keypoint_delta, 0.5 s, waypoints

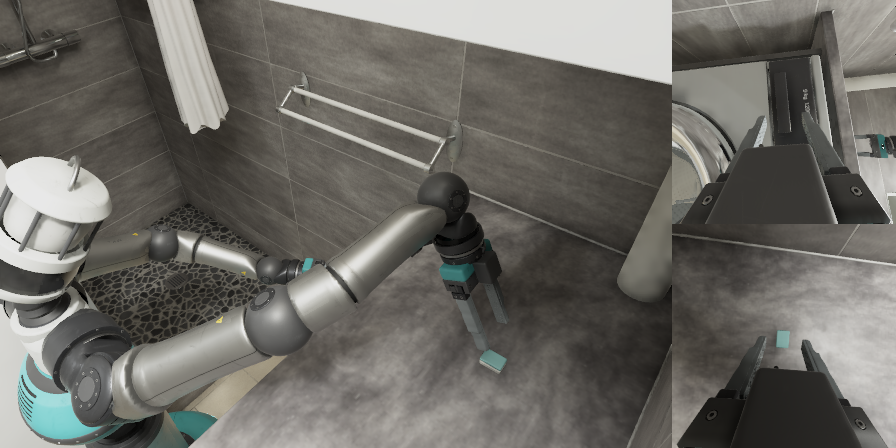R 193 596 427, 34 89 -30, -65 -1 -76, 52. L 2 821 738, 98 1 -20, 0 -100 -1, 52. Camera 1579, -5 65 75, 100 7 0

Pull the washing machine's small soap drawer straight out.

R500506500500499500500499500 L500505500
